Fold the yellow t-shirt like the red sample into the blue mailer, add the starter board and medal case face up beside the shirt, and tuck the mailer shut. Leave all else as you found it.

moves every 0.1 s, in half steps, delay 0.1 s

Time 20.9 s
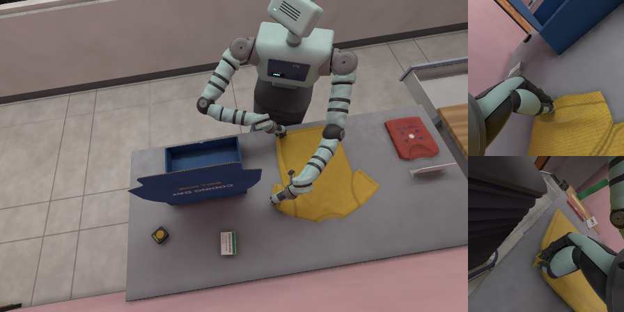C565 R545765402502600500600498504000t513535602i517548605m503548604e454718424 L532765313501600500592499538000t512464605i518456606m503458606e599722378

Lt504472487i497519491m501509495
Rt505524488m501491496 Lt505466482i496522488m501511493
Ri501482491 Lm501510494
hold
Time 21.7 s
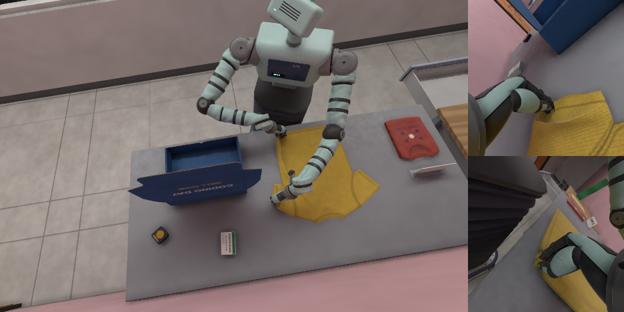C565 R545765402502600500600498504000t512535603i517547605m502548605e454718424 L532765313501600500592499538000t512457604i518461605m503461605e599722378

R500494502500500504500m502490496 L502490504
R502492502t504525487 L504484502500500502500
R504488502 L504476502
R504484502m501490495 L506472504
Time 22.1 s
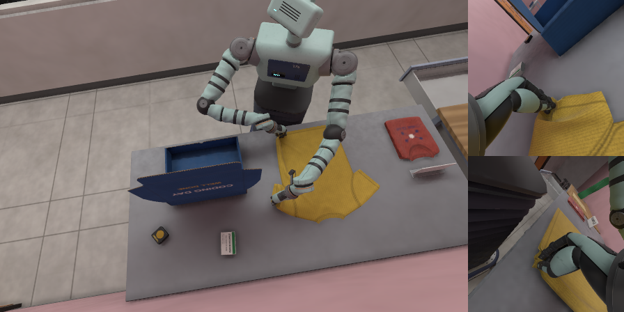C565 R545764401500600500600500504000t513535603i519547605m504548605e454717424 L533763313500600500592500538000t511457604i518461605m503461605e600723378

R504482502 L508470504
R504482502 L510472504
R506484502 L510474504
R504488502 L508482504t501506501i499498501m500497501
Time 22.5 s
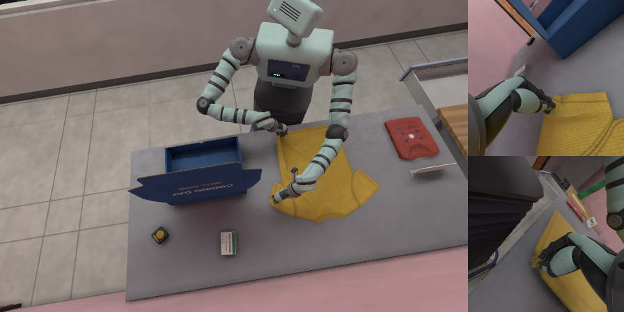C565 R546761402500600500600500504000t513535603i519547605m504548605e454715422 L534758314500600500592500538000t511457604i518461605m503461605e602722377

hold
Li500498501
L500496502t500504500i501500500
Lt500502500
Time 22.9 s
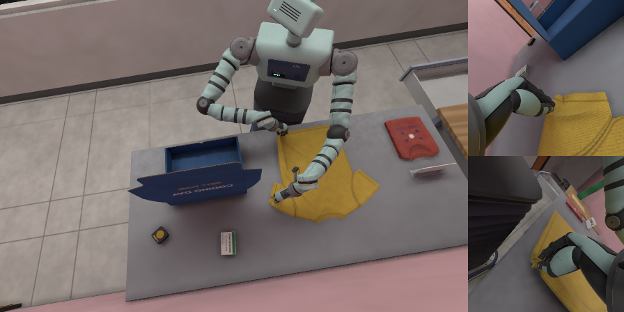C565 R546760402500600500600500504000t513535603i519547605m504548605e454714422 L535756314500600500592500538000t511461604i518457606m503460605e603722377

Lt500501499
Lt500500499i500502499
Lm499499500
Lt500499499
hold
Lt500504501i500499501m499495502
L502498504500504500500t500517502i501487503m499485503
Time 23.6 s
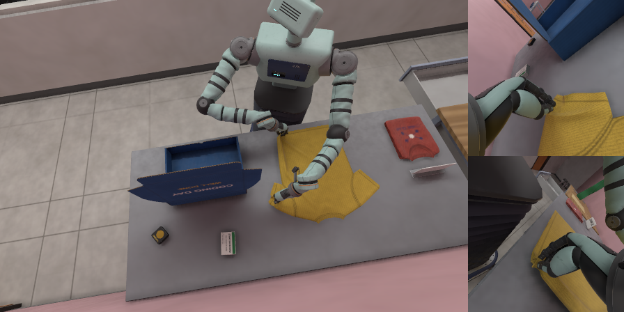C565 R546760402500600500600500504000t513535603i519547605m504548605e454715422 L535756314500600500592500538000t512461602i520458605m502460605e603721377

L504500506500506500500t500530502i501473502m498472503
L504500506498506500500t500530500i500473500m500473500
L504500506t500520499m501482498
L504502506500504500500t501510499i498491498m502492498
